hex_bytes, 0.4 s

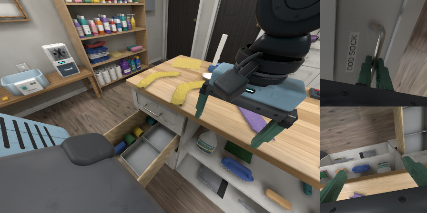R 143 198 157, 0 100 0, -77 0 64, 110. L -314 664 166, 56 49 66, -32 87 -37, 10. Base. Head 40 42. Camera 1180, 0 67 74, 100 0 0

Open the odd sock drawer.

80080080080080080000080484E776800800800EFF800800800800800
